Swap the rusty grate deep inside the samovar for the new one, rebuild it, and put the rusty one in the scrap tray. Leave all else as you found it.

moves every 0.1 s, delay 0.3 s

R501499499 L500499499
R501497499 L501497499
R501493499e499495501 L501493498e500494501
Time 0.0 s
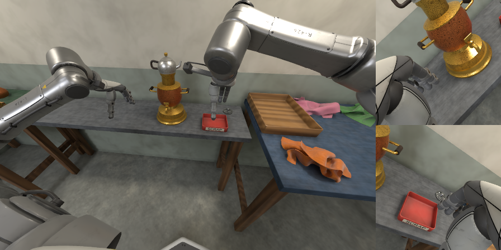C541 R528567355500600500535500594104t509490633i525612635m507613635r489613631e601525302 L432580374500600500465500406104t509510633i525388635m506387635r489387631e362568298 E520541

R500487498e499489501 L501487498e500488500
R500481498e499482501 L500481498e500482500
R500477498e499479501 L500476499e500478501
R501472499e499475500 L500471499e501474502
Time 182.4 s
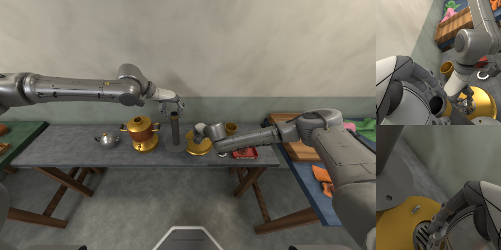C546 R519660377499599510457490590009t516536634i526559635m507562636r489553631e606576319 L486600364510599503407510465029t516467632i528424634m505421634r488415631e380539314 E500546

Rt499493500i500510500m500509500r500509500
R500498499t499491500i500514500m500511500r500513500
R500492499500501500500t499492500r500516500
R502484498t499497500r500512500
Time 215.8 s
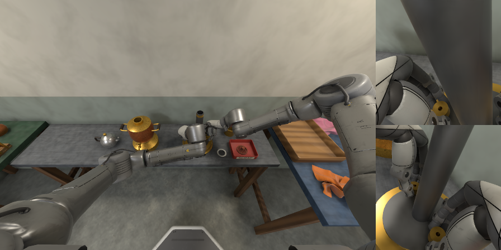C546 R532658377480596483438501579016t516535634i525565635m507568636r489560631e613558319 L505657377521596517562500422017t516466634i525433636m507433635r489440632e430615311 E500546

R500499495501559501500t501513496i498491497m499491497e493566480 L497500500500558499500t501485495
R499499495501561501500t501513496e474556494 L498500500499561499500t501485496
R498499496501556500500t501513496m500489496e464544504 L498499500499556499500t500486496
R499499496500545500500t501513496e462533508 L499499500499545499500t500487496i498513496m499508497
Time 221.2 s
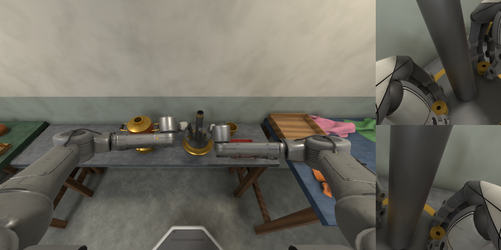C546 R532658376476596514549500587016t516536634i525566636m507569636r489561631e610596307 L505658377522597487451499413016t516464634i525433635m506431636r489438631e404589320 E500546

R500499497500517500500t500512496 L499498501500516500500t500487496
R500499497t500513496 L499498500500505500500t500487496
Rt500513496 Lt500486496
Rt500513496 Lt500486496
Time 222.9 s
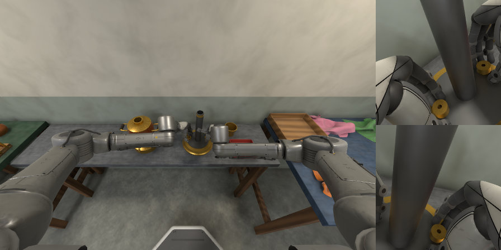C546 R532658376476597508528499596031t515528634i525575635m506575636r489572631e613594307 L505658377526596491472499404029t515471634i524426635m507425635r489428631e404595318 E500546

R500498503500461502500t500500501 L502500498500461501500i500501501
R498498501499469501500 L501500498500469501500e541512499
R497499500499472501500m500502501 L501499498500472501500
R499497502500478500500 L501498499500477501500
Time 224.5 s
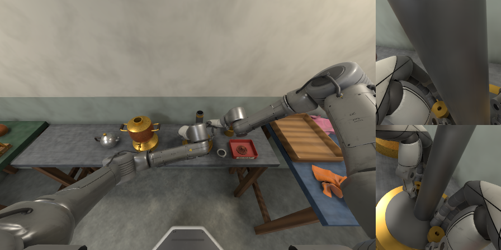C546 R532658377482596480425500567021t516533635i524570635m507569636r489569631e601546326 L505657377518596520575500434021t515468635i525432636m507430636r489431632e437618310 E500546

Rt501509499m500497499r500496500 Lt500495498i499508498m500504498r500505500
Rt501514497i499495498m500495498 Lt501490497i499512498m500506498
Rt501513497m500494498 Lt501485495i498514496m499508497
R498499498500501500500t501511497i499494498 L499499499500501500500t501485495i498512496
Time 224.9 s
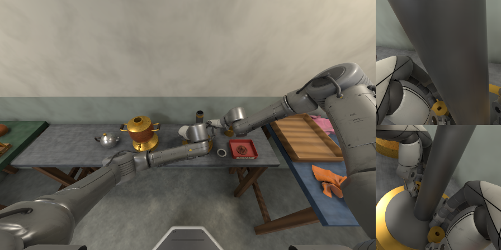C546 R532658377482596480425500567020t516532634i525568636m507569636r489563631e601546326 L505657377518596520575500434018t516466635i525432636m507430636r489438632e437618310 E500546

R497500497499510500500t501511497 L499499498500510500500t501485495
R498500496499520500500t501511497e545551473 L499499498500521500500t501485495m500506498e473493504
R501499495500526500500t501514496e546562466 L499499498500527500500t501486495
R502499496501528500500t501515496m499493498e533557468 L499499498500528499500t501486496
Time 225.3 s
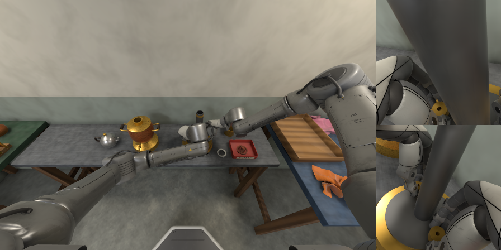C546 R532658377482596481429500570017t516533634i524566635m507567635r489562631e605549324 L505657377519596519572500430016t516465634i525434636m506431635r489440632e436618310 E500546

R500500496501537500500t501515496i500494498m499491497e520562469 L498499499500536499500t500486496
R499500495501550500500t500514496e507568471 L497499500500550499500t500486496
R499500495501559500500t500513496m500492498 L497500500500559499500t500486496
R498500496501562500500t500513496 L497500500499562499500t500486496e458448518
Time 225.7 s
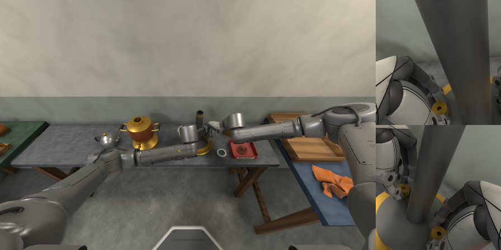C546 R532658376476596489463501593016t516536634i524566635m506569636r489562631e620573311 L505657377524596510537500407016t516464634i525434636m506431636r489440632e421612312 E500546

R498499496501555500500t500512496m500491497 L497499501499555499500t500487496
R499500496500544500500t500512496m499488496 L498499501499543499500t500487496
R500499497500536499500t500512496e464523508 L499499501500535499500t500487496e505446527
R500499497500533499500t500512496 L499499501500532499500t500487496
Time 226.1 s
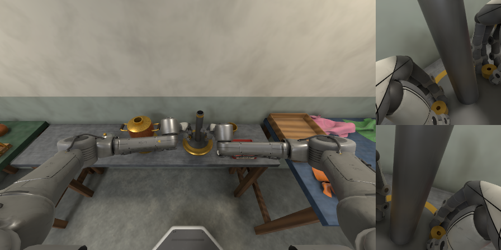C546 R532658376476596511541500591016t516537634i525567635m507571637r489562631e612596306 L505658377523597489457500410016t516464634i525434636m506431635r489440632e405593319 E500546

R500499497500523499500t500512496 L499498501500521499500t500487496
Rt500513496 L499498501500509500500t500487496
Rt500513496 Lt500486495
Rt500513496 Lt500486495
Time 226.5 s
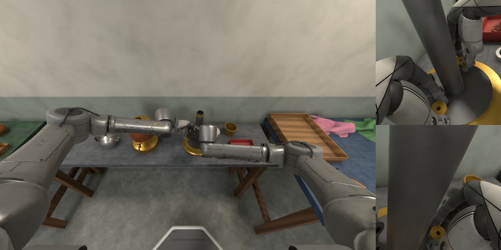C546 R532658376483596521576500565016t516536634i525567635m507570637r489562631e599604308 L505657377518596480423500436016t516465634i525434636m506431635r489440632e408573328 E500546

Rt500511496i499494498m500491496 Lt500488496i499510497m500505498
R500499497t500505499i499497500m500496499 L498498499500499500500t500495499i499504499m500502499
R499499496t500499500i500501500m499500500 Lt500500501i500499500m500499500
R499499496500498500500m500501500r500501500 L498499498500498500500t500501500r500499500
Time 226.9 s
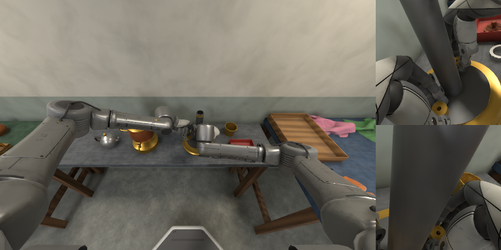C546 R532658377483596521577500563016t516536634i525567635m507570637r489562631e598604308 L505657377517596479422500437016t516465634i525434636m506431635r489440632e409572329 E500546

R500499497500496500500t500499500r500502500 L498499498500496500500t500501500r500498500
R501499498500487500500t500499500i500500499m500500499e514489500 L499500497500487501500i499500500m500499500e492527488
R501499499500475500500t500497500i500501499m500501499r500503500 L500500497500475501500t500503500i499499500m500499500r500497500e488552476
R501499499500467500500t499493500i499505499m500505499r500507500 L499500496500467500500t499506500i499494499m500495499r500493500
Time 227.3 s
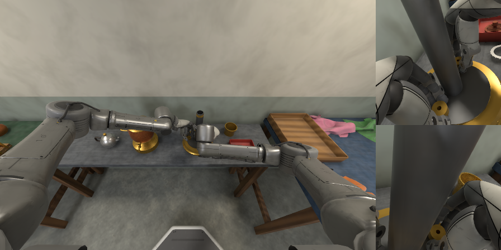C546 R531658376483596520576500565020t516535634i526570636m507572637r489563631e599604308 L505657377518596479424500435019t516466634i526432636m506429636r489439632e407573328 E500546

R502499500499460500500i499505500m500503499r500510500 L499500497500460500500i500492499m500495499r500490500
R502499501499450501500i499505500m500501499e538463494 L501500497501450500500i499494498m500495499r500490500
R503499502499442501500i499501501 L502500497501442500500i500498499m500499500
R502499501499439501500t500499500i500499500m500499500e521444510 L503499497501439500500i500501500m500502500e550548485
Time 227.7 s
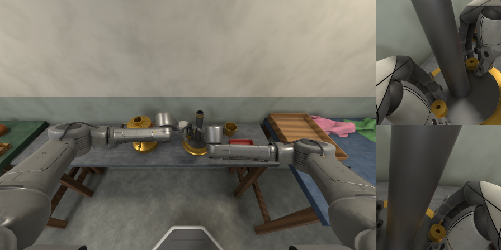C546 R532658376477597511542500591030t515530634i525574635m507576636r489570631e611596307 L505657377524596487457499410029t515471634i525426636m506425635r489432632e404594318 E500546

R501498502500446502500i500497500m500500501 L503499497501445501500i500502501m500504500
R500498503500459502500 L502499498501458501500
R499498502500470502500 L500499498501470501500
R498499500500475501500 L500499499501475501500e533507500
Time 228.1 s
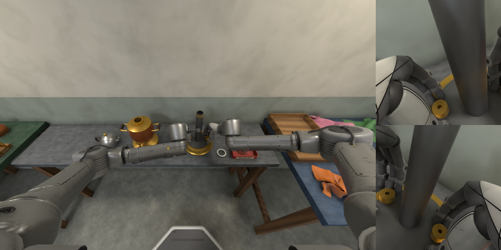C546 R532658376477597490464501593030t515528634i525575635m506573634r489574631e620575310 L505657377526596509535499406031t515472634i525425635m506425635r489426632e420613311 E500546

R497499500500477500500 L500499499500475501500
R499498502500481499500m500502501 L501499499500480501500e526498505
R501498502500490499500r500504501 L500499499500489500500
Rm500501501r500503501
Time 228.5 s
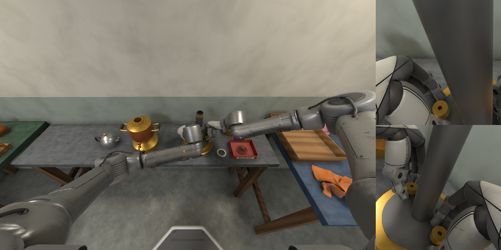C546 R531658376480596482431500572030t515528634i525573635m507573635r489572630e609554322 L505657377520596518569500427030t515472634i524426636m506426635r489426632e434618310 E500546

Rr500501500
Rm500499499
Rm500499499
Rt500501500m500497499r500499500 Lt500499500i500502500r500502500
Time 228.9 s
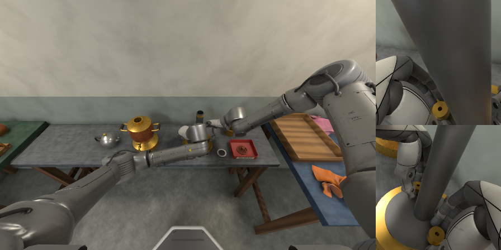C546 R532658377482596480425500566030t515528634i525573635m507575636r489575631e600544327 L505657377518596520575499434030t515472634i524426636m506426635r489426632e437617310 E500546

Rt501504500i500496500m500495500r500495500 L499500500t501496500i500505500m500504500r500506500
L499500500500501501500i500506500
Rt501504500i500496500m500496500r500495500 Lt501496500i500506500m500504500r500506500
Rt501503500i500496500m500495500r500495500 Lt501496500i500506499m500504500r500506500
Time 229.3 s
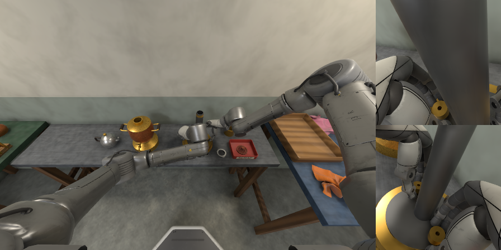C546 R532658377483596480425500566027t515529634i525573635m507571635r489573631e599544327 L505658377518596520575500434027t515471634i524428636m506427635r489428632e437617310 E500546

Rt500503500i500496500m500499500r500495500 Li500501499m500504500r500506500
Rt500499500i500496500r500495500 Lt501496500m500499500r500506500
R500499498t500500499i500501500m500499499r500495500 Lt500496499i500504499m500500499r500501500
Rt500506498i500498499m500497499 Lt501491498i499508499m500502499
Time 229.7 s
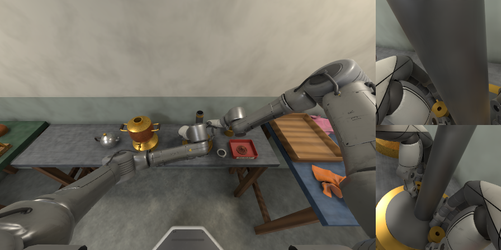C546 R532658377483596480425500566020t515532634i525568635m507568636r489567631e599544327 L505658377517597520575500433019t516467634i525432636m506431635r489436632e437617310 E500546

Rt501512497i499494498m500495498 Lt501491497i499509498m500504499
R499499498499502500500t501514497i499492498m500494498 L499499499500501500500t501490497m500505499r500501500
R497500496499509500500t501513497 L499499499500509500500t501489497i499509498
R498500496500517500500t500509498i499494499e550555472 L499499498500518500500t501489497
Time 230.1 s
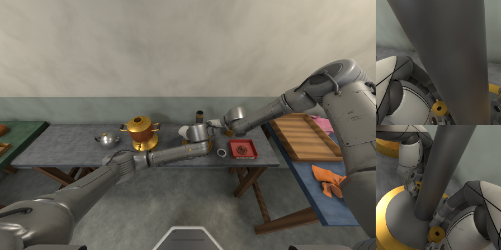C546 R532658377483596480425500566019t516533633i525568635m507568635r489562631e599544327 L505658377517596520575500433018t516466634i525433636m506431635r489437632e437617310 E500546

R501499496500523500500t501511497i499497499m500496499e550564465 L499499498500523500500t501489497
R502499496501525500500t500511496i499496498m500494498e534556469 L499499498500524499500t501488496i498509497m500505498
R501500496501528500500t500512497i499494498m499492498e522550473 L498499499500527499500t501487496i498511496m500506498
R499500496501539500500t500512497m499491497 L497499500499539499500t501487496e456478506
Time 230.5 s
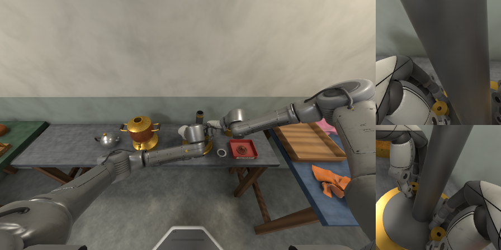C546 R532658376479596483440501580017t516535634i525566635m507569636r489562631e614560318 L505658377520597516560501420016t516465634i525433636m506431635r489439632e429616311 E500546

R500500495500553500500t500511497 L497499500499553499500t501487496
R499500495501560500500t500511497e481560487 L497499501499560499500t501487496e451454513
R498500495501560500500t500510496i499492497e465550500 L497500501499560499500t501487496
R498499496501551500500t500510496e461538506 L498499501500550499500t500487496
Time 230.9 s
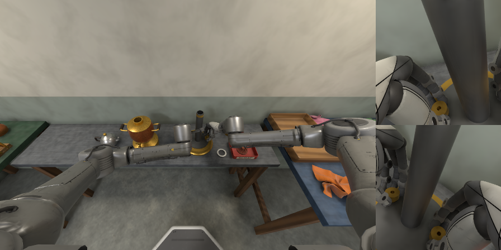C546 R532658376474597496489501599016t516536634i525567635m506570636r489562631e620582307 L505658377525597502510500400016t516464634i525434636m506431635r489439632e413607313 E500546

R499499496500541499500t500510496e463528508 L499499501500540498500t500487496
R499499496500534499500t500511497e464522508 L499499501499534499500t500487496
R500499496500529499500t499511497e468518506 L499498501499528500500t500487496
R500499497500517499500t499511497 L499498501500516500500t500487496
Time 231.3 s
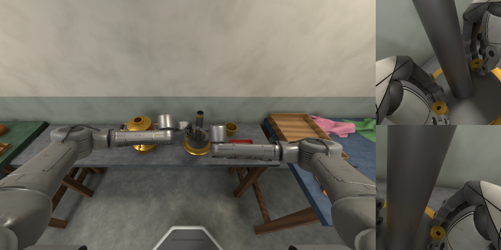C546 R532658376477596514553500585016t516536633i525566635m506569636r489562631e611596306 L505658377522597486447500415016t516464634i525434636m506431635r489439632e405591320 E500546

R500499497t499511497 Lt500487496
Rt499512496i499493498 Lt500486496
Rt499512496 Lt500487496
Rt499508498i499496499m500494498 Lt500491498i499507498m500504499
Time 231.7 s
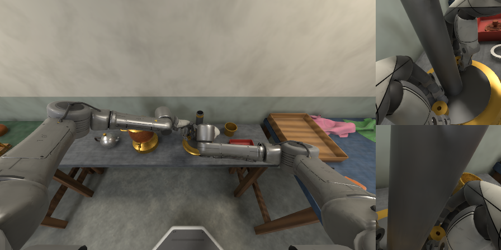C546 R532658377483596520577500564016t516535634i525566635m506569636r489562631e599603309 L505658377517596479422500437016t516465634i525434636m506431635r489439632e408572328 E500546

R500499496t500502500i500499500m500499500 L498498499t500498500i500502500m500501500
R499499496500499500500t500499500i500501500m500501500 L498498498500499500500t500501500i500499500m500499500
R499499496500498500500r500501500 L498499498500498500500r500499500
R499499497500494500500t500499499i499500499m500500499r500502500 L499500498500493501500t500501499i499500499m500500499r500498500
R500499498500482500500t500498500i499500499m500500499 L500500497500482501500t500502500i499500500m500500499e490537484
R501499499499470500500t499496500i499502499m500503499r500504500 L500500497500471500500t499504500i499497500m500497500r500496500
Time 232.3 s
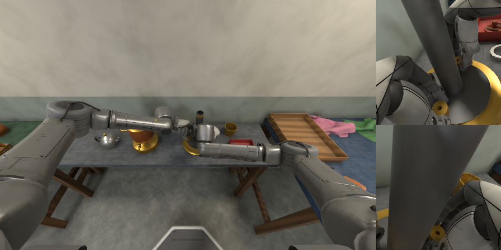C546 R532658376483597520577500564019t516535634i526568636m506571637r489562631e599603309 L505658377517596479423500436019t516465634i526431636m506429636r489439632e408572328 E500546

R501499499499464501500t499495501i499504500m500504500r500508500e534475495 L499500497501464500500t499505500i500494499m500494500r500492500
R501499500500456501500m500503500r500510500 L500499497501456500500t499505500i499494499r500490500
R501499501500446501500t499497500i500503500e537459496 L502499496501447500500i500497499m500498500r500492500
R502499501499440501500i500501500m500499500r500504500 L502500497501441500500i499500500m500502500
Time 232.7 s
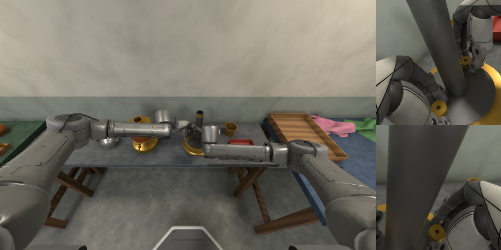C546 R532658376479597514555500583024t516532634i525571635m506573635r489565631e609597307 L505657377522596484444499417024t515468634i525429636m506427635r489435632e404589320 E500546

R501499501499440501500e513441516 L503500497501440500500i500502500
R501499502500451502500t500499500i500499500 L503500497501451501500
R499498502500465502500 L502499498501465501500
R498498501499474501500m501502501 L500499499501474501500
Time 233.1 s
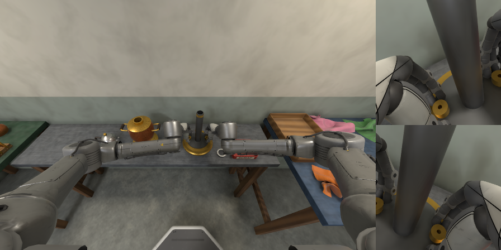C546 R532658376476597495484501599030t515528634i525575635m506573635r489574631e620578309 L505658377527596503515499401031t515472634i524425635m506425635r489426632e417611312 E500546

R496499500499477501500m501503501 L500499499500476501500e532506501
R497500501500478501500 L501499499500477501500e531500504
R500498502500483500500m500503501 L501499499500483501500
Rr500504502 L500499499500491501500e512497504
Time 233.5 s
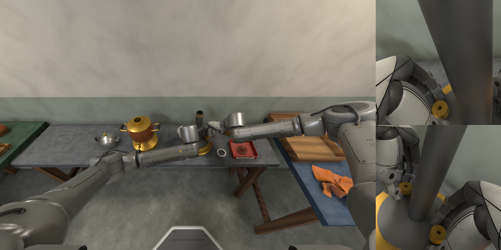C546 R532658376479596483438501579030t515528634i525574635m507572635r489574631e612557320 L505658377522596516561500420030t515472634i525426635m506426635r489426632e431617310 E500546

Rm499500500r500502501
R500500497
hold
Rr500499500 L500499499
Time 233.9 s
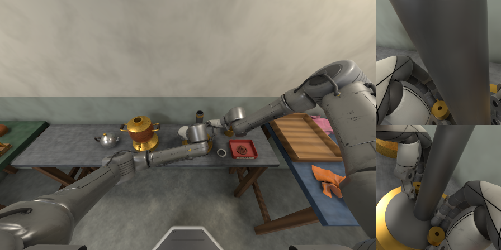C546 R532658377482596480425500566031t515528634i525574635m507575636r489575632e599544327 L505658377517596520576500434030t515472634i525426635m506426635r489426632e437617310 E500546

Rt500501500i500499500m500497499r500497500 Lt500499500i500501500m501502500r500503500
R499499498t501504500i500496500m500495499r500494500 L500499500500501499500t501496500i500504500m501505500r500506500
R499499497500501499500m500495500r500494500 L500498499i500504500m500505500
Ri500496500m500496500r500494500 Li500504500m500505500r500506500
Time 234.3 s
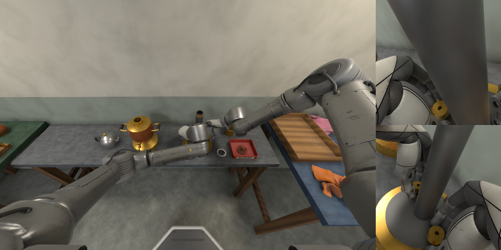C546 R532658377482596480425500566031t515528634i525574635m506575636r489575632e598544327 L505658377517597520575500434030t515472634i525426635m506426635r489426632e437617311 E500546

Rt500503500i500496500m500496500r500494500 Lt500497500i500504500m499500500r500506500
Ri500496500m501500500r500494500 Li500499500m500499500r500506500
Rt500503500i500496500r500494500 Lt500497501i500499500r500506500
Rt500499500i500499500m500499500r500499500 L500499499t500497501r500506500
